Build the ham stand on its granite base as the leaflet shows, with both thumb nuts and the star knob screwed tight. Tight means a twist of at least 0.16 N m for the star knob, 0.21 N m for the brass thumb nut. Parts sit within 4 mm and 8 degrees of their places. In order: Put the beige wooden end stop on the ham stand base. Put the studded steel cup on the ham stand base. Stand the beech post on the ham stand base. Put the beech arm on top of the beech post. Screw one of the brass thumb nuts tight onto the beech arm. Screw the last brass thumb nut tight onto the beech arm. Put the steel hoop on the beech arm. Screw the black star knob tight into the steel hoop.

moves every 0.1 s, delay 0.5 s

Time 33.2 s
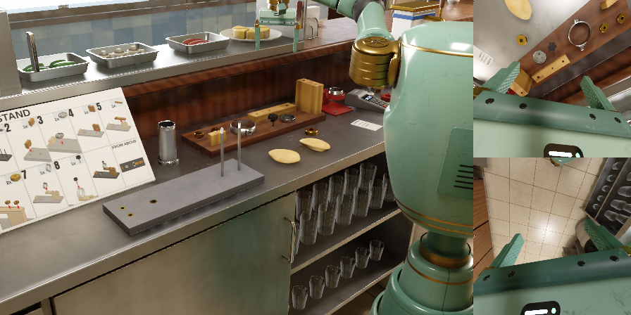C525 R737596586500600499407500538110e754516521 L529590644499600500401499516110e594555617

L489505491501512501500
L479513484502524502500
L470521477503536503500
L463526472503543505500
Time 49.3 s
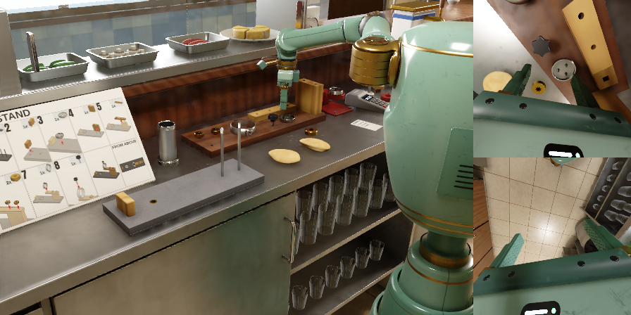C525 R737596586500600499407500538110e754515521 L540641654498600499514501599072e601567617

hold
L500500500
hold
L499503500
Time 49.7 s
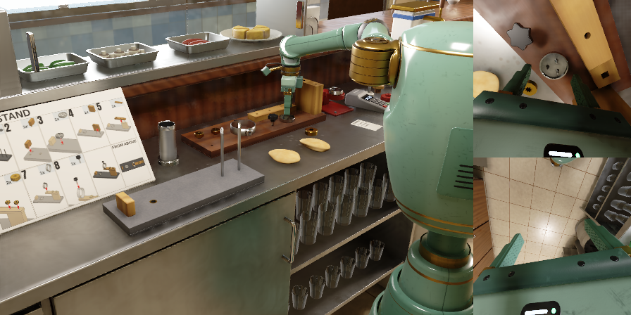C525 R737596586500600499407500538110e754515521 L542647658500600499517501599072e600572618

L499507502
L500512502501501500500
L500516501
L499516500
L499511500
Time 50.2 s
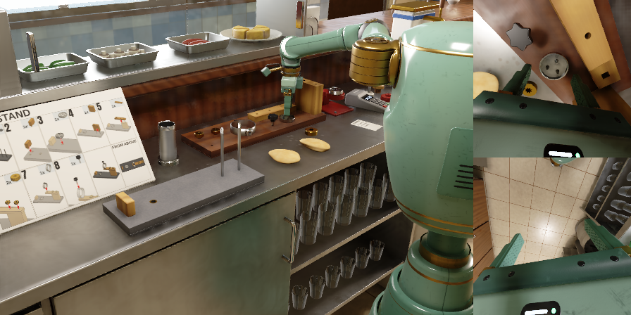C525 R737596586500600499407500538110e754515521 L542647658499600500517500599072e600572618

L500507500
hold
hold
L500499499500500500472
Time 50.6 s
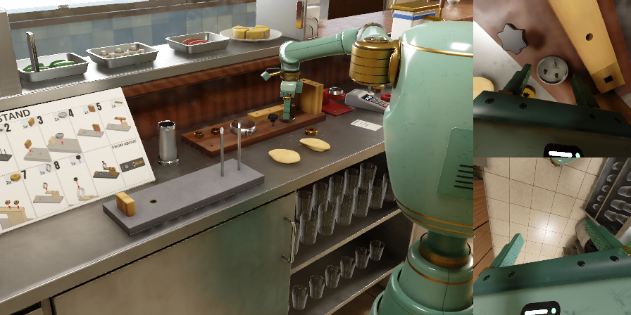C525 R737596586500600499407500538110e754515521 L542652659499600501518500598072e599576618

hold
hold
hold
L500498500
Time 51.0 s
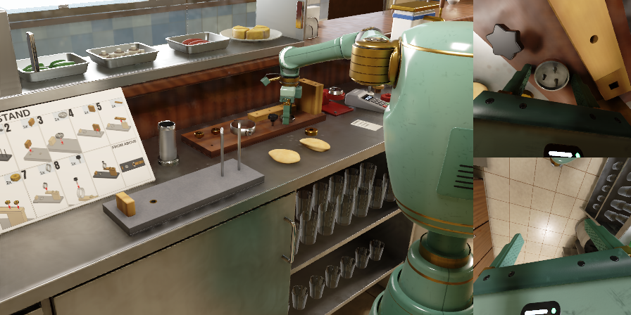C525 R737596586500600499407500538110e754515521 L542656659499600501518500598072e599578618

L500494500
L500488500
L500480500
L500474499
L500476499
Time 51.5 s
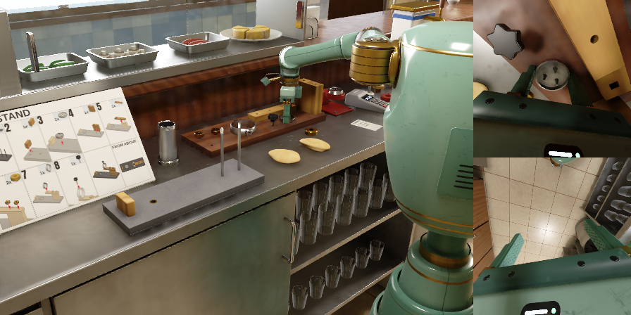C525 R737596586500600499407500538110e754515521 L542656659499600500518500598057e599578618

L500483500
L499491500
hold
L500499500
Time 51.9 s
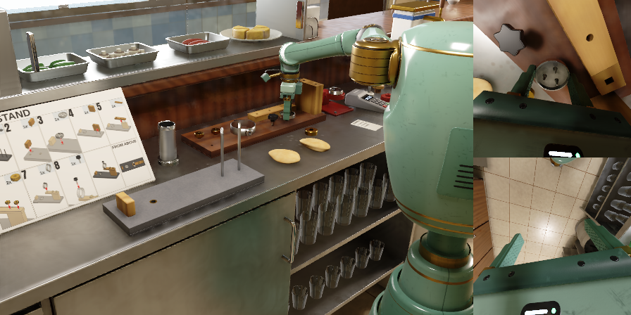C525 R737596586500600499407500538110e754515521 L542651659499600501518499598057e600575618

hold
L500498499
L498493496
L494487490
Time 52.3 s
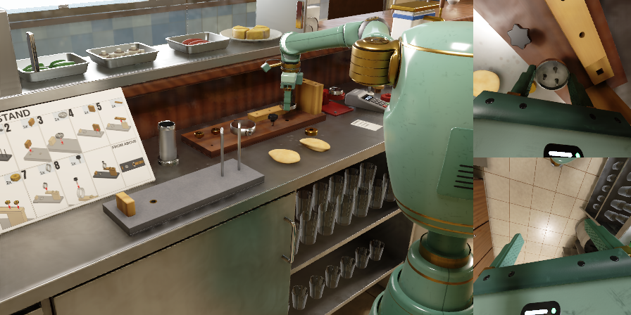C525 R737596586500600499407500538110e754515521 L542644659499600501518500598057e600571618

L485484477
L475482464e493479500
L469483455e488475500
L467486450
